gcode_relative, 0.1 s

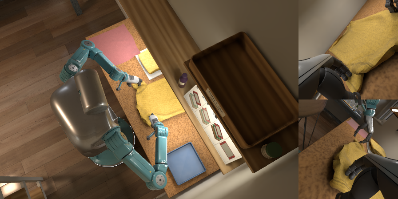R 333 -217 36, 0 0 -100, 31 95 0, 46, tips 15 16 124, 21 77 125, 4 78 125. L 392 85 36, 0 0 -100, -88 47 0, 42, tips 15 -18 124, 21 -76 125, 4 -75 125. Base. Camera 108 -497 1698, 17 25 -95, 81 -59 -1

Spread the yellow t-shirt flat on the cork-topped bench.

T1 G91 G1 X-0.2 Y-0.1 Z-6.1
T2 G91 G1 X0.2 Y0.1 Z-5.1 A0.0 B0.0 C0.0 S42.1
